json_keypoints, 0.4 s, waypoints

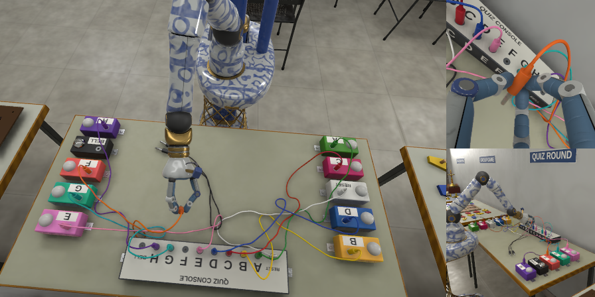R 678 -93 161, 83 7 -55, 18 -97 14, 13, tips 0 -18 145, 10 9 144, -10 8 143. Base. Camera 857 23 844, -49 -1 -87, -7 100 3
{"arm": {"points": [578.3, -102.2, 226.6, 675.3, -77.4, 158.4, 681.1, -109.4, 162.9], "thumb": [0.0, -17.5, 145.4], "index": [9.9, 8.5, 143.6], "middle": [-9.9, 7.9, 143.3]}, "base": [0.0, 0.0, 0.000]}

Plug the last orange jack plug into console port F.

{"arm": {"points": [631.5, -100.1, 175.9, 742.9, -71.6, 140.2, 746.3, -91.3, 140.7], "thumb": [0.0, -3.5, 138.3], "index": [-3.5, -1.8, 134.7], "middle": [2.1, -1.6, 135.0]}, "base": [0.0, -0.1, 0.000]}
